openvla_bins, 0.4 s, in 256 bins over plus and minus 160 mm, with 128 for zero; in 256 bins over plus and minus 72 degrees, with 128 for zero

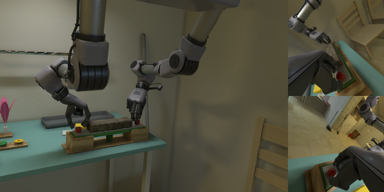R -31 102 1124, -13 98 16, -31 11 -94, 32, tips 16 23 124, 23 71 126, 5 69 125, -12 42 60, -27 39 55. L -269 116 973, -5 96 29, -84 11 -53, 32, tips 15 -23 124, 23 -71 125, 5 -69 125, -11 -40 61, -27 -38 55. Base. Camera 431, 7 -98 -20

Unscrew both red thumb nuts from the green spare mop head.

128 129 127 122 213 145 84 128 128 128 128 128 128 128 128 128 128 126 132 128 127 130 127 128 128 122 213 145 84 128 128 128 128 128 128 128 128 128 128 128 130 128 128 130 128 128 128
